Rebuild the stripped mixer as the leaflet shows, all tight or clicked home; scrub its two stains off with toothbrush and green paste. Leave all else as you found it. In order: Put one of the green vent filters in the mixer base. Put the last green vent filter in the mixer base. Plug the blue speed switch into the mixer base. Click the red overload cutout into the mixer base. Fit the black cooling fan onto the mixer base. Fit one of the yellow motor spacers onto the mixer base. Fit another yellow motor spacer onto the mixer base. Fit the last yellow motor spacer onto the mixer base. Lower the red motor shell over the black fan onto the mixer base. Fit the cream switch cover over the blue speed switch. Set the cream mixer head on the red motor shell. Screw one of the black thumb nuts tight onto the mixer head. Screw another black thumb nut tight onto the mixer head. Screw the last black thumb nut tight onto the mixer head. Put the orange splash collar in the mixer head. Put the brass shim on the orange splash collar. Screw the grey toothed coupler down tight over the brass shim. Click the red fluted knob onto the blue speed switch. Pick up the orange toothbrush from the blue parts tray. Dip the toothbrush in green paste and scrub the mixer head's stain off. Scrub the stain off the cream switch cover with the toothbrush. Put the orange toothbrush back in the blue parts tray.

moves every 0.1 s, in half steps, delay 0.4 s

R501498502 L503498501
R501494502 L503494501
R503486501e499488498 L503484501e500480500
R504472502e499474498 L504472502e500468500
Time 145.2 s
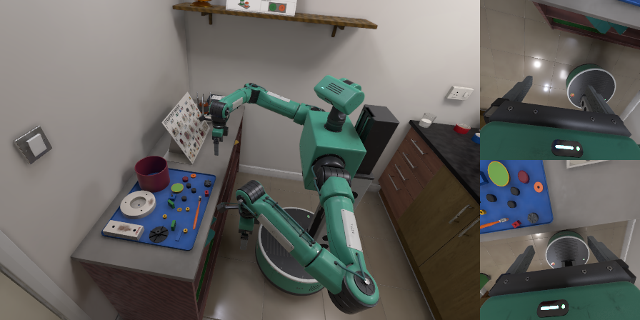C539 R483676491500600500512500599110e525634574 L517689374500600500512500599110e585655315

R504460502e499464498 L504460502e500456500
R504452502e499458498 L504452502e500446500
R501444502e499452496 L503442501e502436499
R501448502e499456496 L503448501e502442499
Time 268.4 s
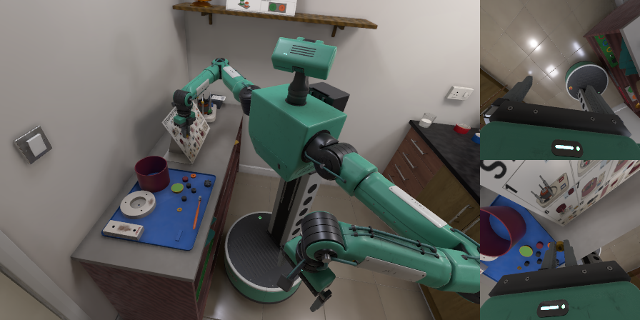C539 R437674514499600499561501579016e482607595 L545649313501600500447500585110e635616309

R515486628500530500500e598482501
R515486628502532499500e583482497
R514488629502532499500e571486494
R515490631502532499500e560488492
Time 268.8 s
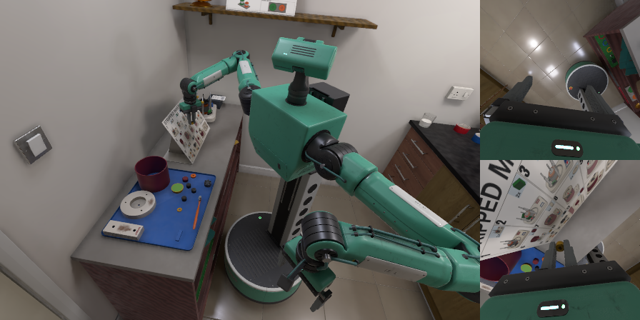C539 R441670542500600500579501562016e511597602 L545649313501600500447500585110e635616309

R515490631501532502500e550494492
R515490628501532502500e537498494
R515492628502532499500e527498496
R515496628502532499500e515500497
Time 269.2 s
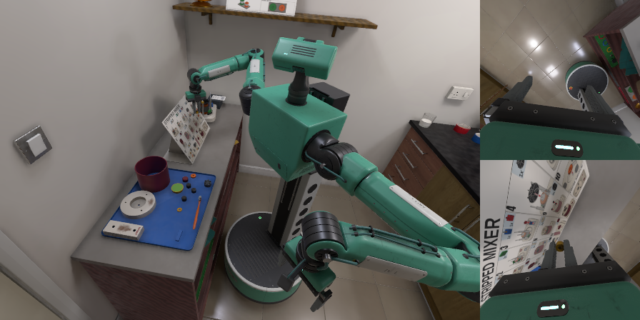C539 R444667570500600500591500541016e530594601 L545649313500600500447500585110e635615309

R514496629501532502500e504504499
R514496629501532502500e497506502
R514498629502532499500e486510505
R514502629502530499500
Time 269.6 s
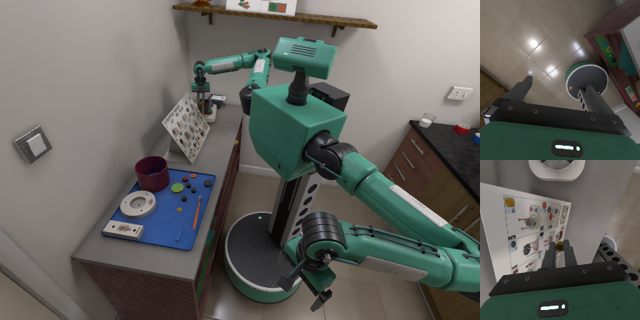C539 R447665598500600500598500518016e538593600 L545649313500600500447500585110e635615309

R512506627503530501500
R510510624503530501500
R511514614502528499500
R508520589502522499500e454526507
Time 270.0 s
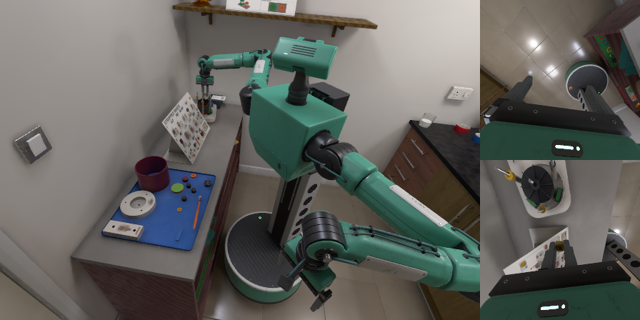C539 R450665627500600499600500494016e538595600 L545649313500600500447500585110e635615309

R505524560503516501500e466526507
R500516529e481516504
R500504507
R499498498500500500500
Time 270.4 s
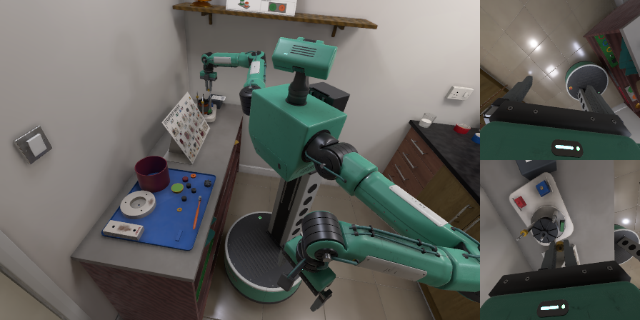C539 R453667654500600500596500472016e529598602 L545649313500600500447500585110e635615309

hold
hold
R502498499
hold
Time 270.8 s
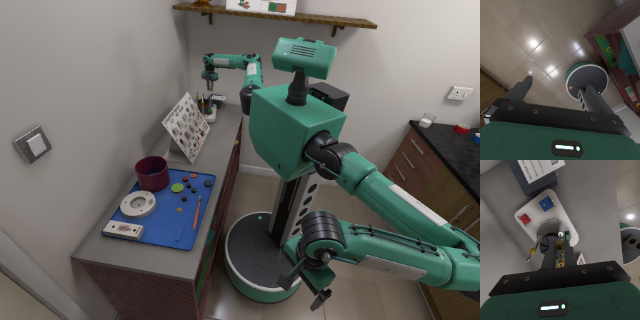C539 R454671662500600501594500465016e525602603 L545649313501600500447500585110e635615309

R503498498
R502498496
hold
hold
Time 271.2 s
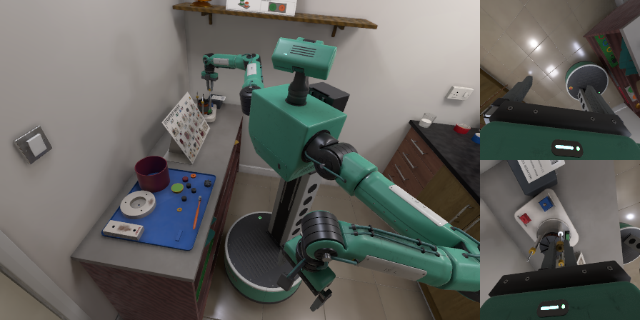C539 R454671662500600500594500465016e525602603 L545649313501600500447500585110e635615309

R502498499
R502502499
R503506501
R503508501
R503508501
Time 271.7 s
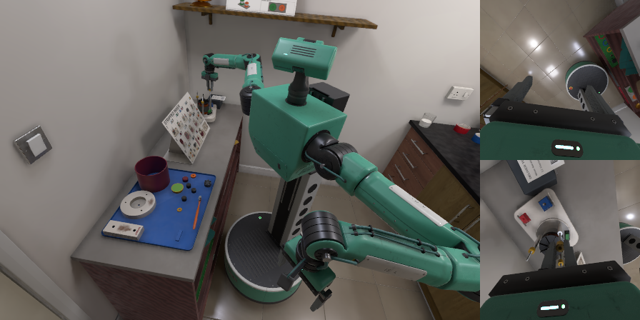C539 R454671661500600500594500465016e525602603 L545649313501600500447500585110e635615309

R502510499
R502508499
R500508500
R502508499
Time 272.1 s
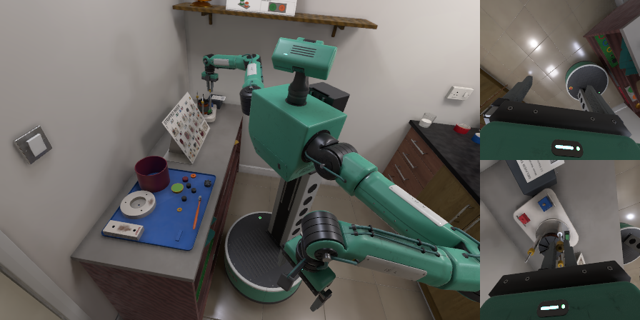C539 R454672662500600500594500465016e525602603 L545649313501600500447500585110e635615309

R502506499
hold
hold
hold
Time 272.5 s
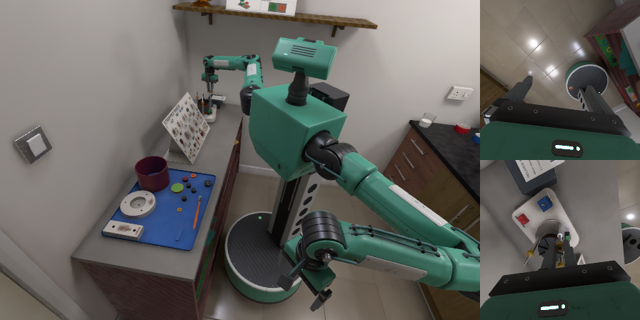C539 R454675662500600500594500465016e525603603 L545649313500600500447500585110e635615309

R502518499
R502538499
R502544499
R502540499
R502528499
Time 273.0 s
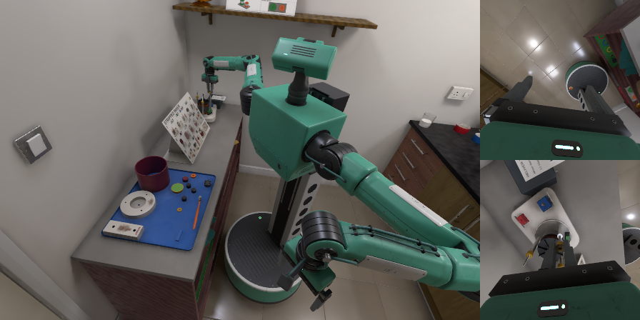C539 R454675661500600500594500465016e525603603 L545649313500600500447500585110e635615309

R502516499
hold
hold
hold
